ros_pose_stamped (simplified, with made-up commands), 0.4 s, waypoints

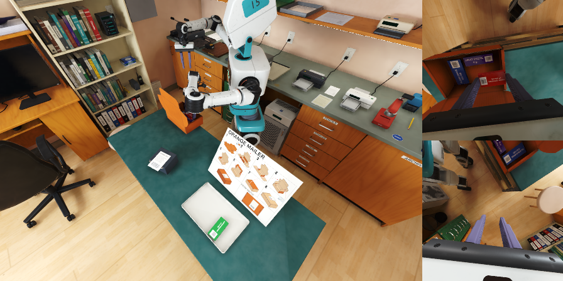R 439 -270 261, 0 0 -100, 100 0 0, 40. L 407 103 115, 18 17 -97, -67 74 1, 74. Base. Camera 259 1022 920, 1 -64 -77, -100 1 -2
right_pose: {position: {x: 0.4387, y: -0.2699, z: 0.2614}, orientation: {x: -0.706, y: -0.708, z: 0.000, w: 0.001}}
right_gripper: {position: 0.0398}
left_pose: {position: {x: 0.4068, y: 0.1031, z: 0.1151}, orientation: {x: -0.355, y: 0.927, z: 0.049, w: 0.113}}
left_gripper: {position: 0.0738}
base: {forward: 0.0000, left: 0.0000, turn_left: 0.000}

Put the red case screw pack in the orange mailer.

right_pose: {position: {x: 0.4390, y: -0.2698, z: 0.2610}, orientation: {x: -0.706, y: -0.708, z: 0.000, w: 0.001}}
left_pose: {position: {x: 0.4454, y: 0.1032, z: 0.0437}, orientation: {x: -0.353, y: 0.928, z: 0.044, w: 0.113}}
left_gripper: {position: 0.0690}
